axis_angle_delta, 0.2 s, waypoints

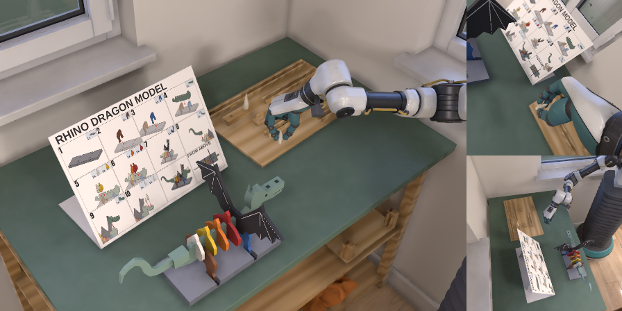R 481 -526 147, 1 0 -100, 89 -46 1, 7, tips 15 35 124, 25 56 126, 6 57 126, -10 41 62, -21 39 57. Base. Camera 873 534 1152, -18 -70 -70, -98 21 3

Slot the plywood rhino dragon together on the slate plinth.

position: 2.1 4.3 2.4; rotation: -0.06 0.03 -1.00 8.5; gripper: 0.0; thumb: 0.1 0.4 -0.1; index: -0.1 -0.3 -0.1; middle: 0.0 0.0 -0.1; ring: 0.0 0.0 0.0; little: 0.0 0.0 0.0
base: 0.0 0.0 0.0
